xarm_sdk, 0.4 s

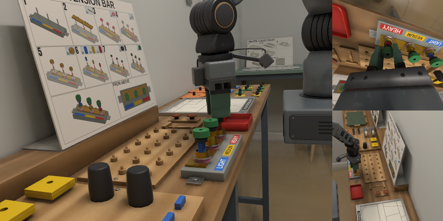R 308 279 72, -1 -3 -100, -43 90 -3, 26. Camera 182 906 202, 36 -91 -19, -93 -35 -8
arm.set_servo_cartesian([308.1, 279.3, 71.7, -178.5, -1.2, -154.8])
arm.set_gripper_position(237)

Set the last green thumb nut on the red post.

arm.set_servo_cartesian([308.0, 278.1, 70.6, -177.8, -1.2, -204.3])
arm.set_gripper_position(184)
